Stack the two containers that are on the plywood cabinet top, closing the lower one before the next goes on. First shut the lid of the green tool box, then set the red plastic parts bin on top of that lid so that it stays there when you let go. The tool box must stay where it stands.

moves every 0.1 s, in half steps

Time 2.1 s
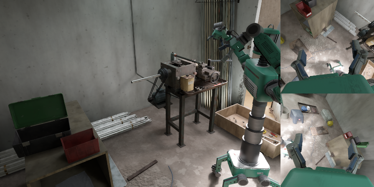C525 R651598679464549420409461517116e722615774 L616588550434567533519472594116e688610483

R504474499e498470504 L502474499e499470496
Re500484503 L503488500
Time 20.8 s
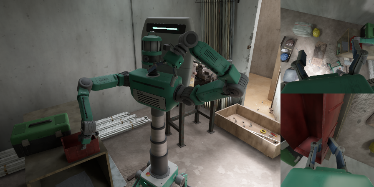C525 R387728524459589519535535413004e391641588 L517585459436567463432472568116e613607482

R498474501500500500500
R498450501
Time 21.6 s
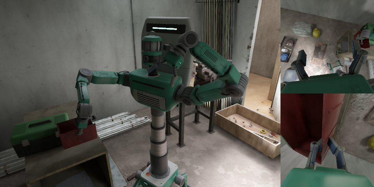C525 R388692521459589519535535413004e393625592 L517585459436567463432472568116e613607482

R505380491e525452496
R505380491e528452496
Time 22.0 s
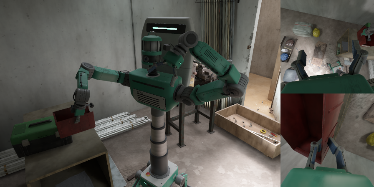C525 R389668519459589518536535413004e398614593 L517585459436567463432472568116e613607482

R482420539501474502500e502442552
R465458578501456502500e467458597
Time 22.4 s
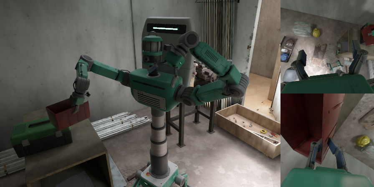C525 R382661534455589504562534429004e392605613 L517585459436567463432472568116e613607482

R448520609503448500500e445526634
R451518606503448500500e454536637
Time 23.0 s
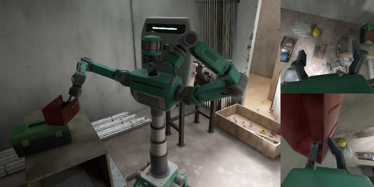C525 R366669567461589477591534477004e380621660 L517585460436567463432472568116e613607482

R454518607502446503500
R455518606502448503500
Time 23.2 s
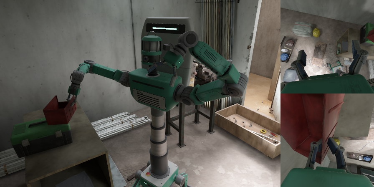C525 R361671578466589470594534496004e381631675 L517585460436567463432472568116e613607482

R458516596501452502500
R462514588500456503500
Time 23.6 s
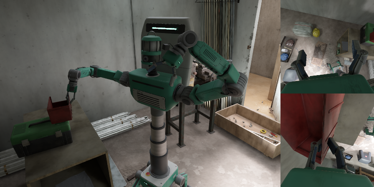C525 R354675594476589461591534523004e388648693 L516585460436567463432472568116e613607482

R495498519
R501494504
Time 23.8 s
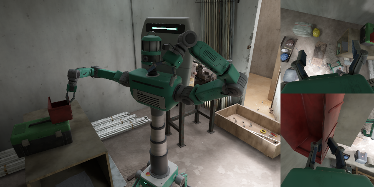C525 R353676596477589461590534526004e389651695 L516585460436567463432472568116e613607482

hold
hold
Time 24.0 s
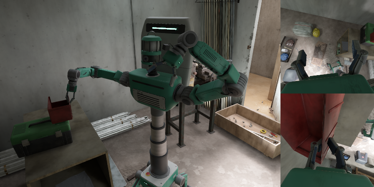C525 R353675595477589461590535526004e389650695 L516585460436567463432472568116e613607482

R506494501498498501500
hold
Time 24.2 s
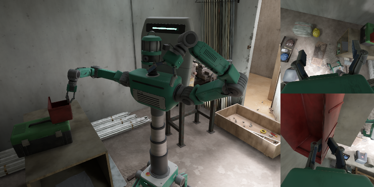C525 R353675596478589461590534526004e389650695 L516585460436567463432472568116e613607482

R504504499
R505522496498498504500
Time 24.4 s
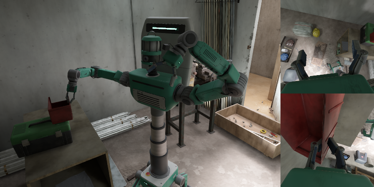C525 R353677595477589460590535526004e389651695 L516585460436567463432472568116e613607482

R506534498
R506530501
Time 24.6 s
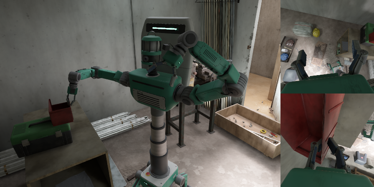C525 R353681595477589460589535527004e390652696 L516585460436567463432472568116e613607482

R506516501
hold
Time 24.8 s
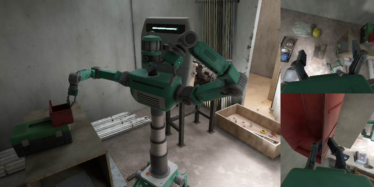C525 R353683595477589460590535527004e390653696 L516585460436567463432472568116e613607482

R503496500
R503494500
hold
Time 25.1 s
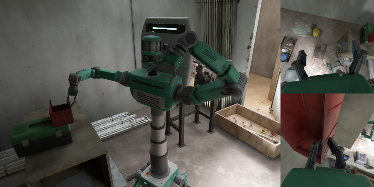C525 R353683595477589460590535527004e390653696 L516585460436567463432472568116e613607482

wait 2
R506492498
hold
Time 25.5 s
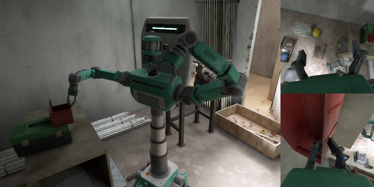C525 R353683595477589460590535527004e390653696 L516585460436567463432472568116e613607482

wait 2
R506496501498500501540
R506496501498500501540
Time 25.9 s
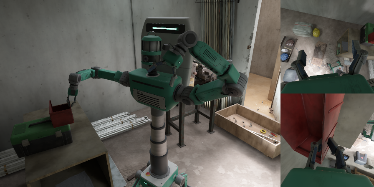C525 R354683595477589460590535527004e390653696 L516585460436567463432472568116e613607482

R503494500498500501540
R503494500500500500540
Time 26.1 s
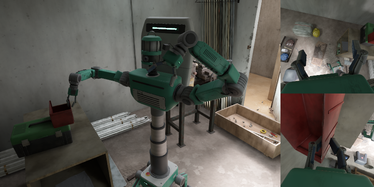C525 R354683594477588459589536527028e390653696 L516585460436567463432472568116e613607482

R503498500500500500540
R503498500500500500540
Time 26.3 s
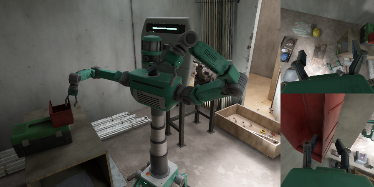C525 R354683594477589460590535527061e390653696 L516585460436567463432472568116e613607482

R504498502500500500530
hold
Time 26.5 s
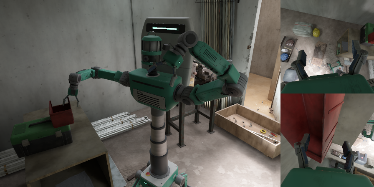C525 R354683595477589460590535527090e390653696 L516585460436567463432472568116e613607482

R503488500
R503472500500500503500
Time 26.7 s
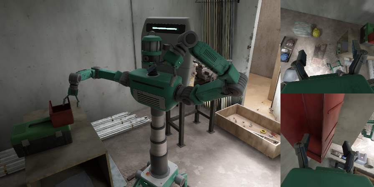C525 R354683595477589460590535527090e390653696 L516585460436567463432472568116e613607482

R503450500498500504500
R507430502498500507500
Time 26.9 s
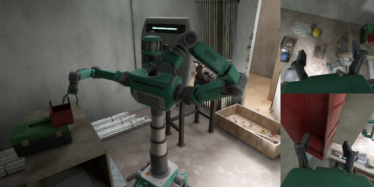C525 R354678595476588459589537527090e390652696 L516585460436567463432472568116e613607482

R515418506495500509500
R534418514494500515500
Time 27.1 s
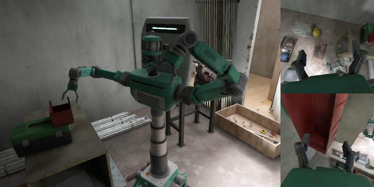C525 R355670595473587458588540526090e389651696 L516585460436567463432472568116e613607482

R550424522494500518500
R558436526494500518500
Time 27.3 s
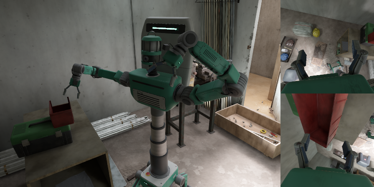C525 R359662597468583455585546525090e391652697 L516585460436567463432472568116e613607482

R554450524492500516500
R542466518494500512500
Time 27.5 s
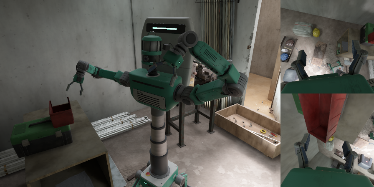C525 R365657600463580453582552524090e392654699 L517585460436567463432472568116e613607482

R527478512498500507500
hold
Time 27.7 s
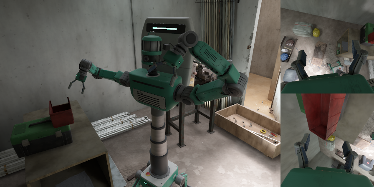C525 R368655601460578452580555523090e392656700 L517585460436567463432472568116e613607482

R506496501500500500500
hold
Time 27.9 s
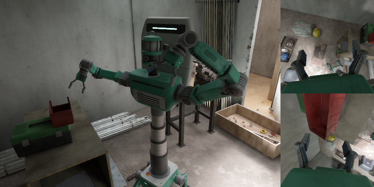C525 R368654601460578452580555523090e392655700 L516585460436567463432472568116e613607482

hold
hold
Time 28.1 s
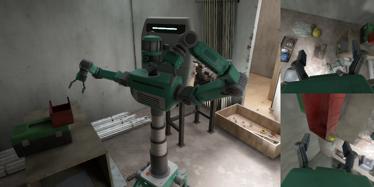C525 R368654601460578452580555523091e392655700 L516585460436567463432472568116e613607482

hold
R501498502
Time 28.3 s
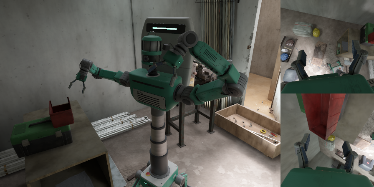C525 R368654601460578452580555523090e392655700 L516585460436567463432472568116e613607482

hold
hold
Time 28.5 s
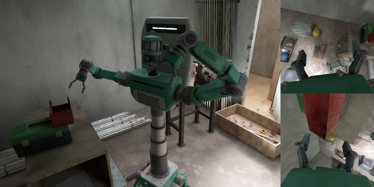C525 R368655601460578452580555523090e392656700 L516585460436567463432472568116e613607482

hold
hold
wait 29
done
